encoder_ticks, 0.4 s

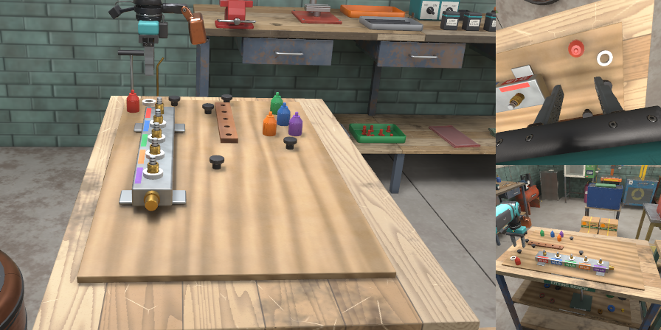R joints -21 0 98 0 82 17, 617 208 128, 0 -1 -100, -7 100 -1, 49. Camera 789 -1309 525, 5 92 -40, 100 -4 5
1814,2045,3165,2045,2983,2238,49

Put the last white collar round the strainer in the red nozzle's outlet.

1752,2066,3215,2049,2911,2300,49
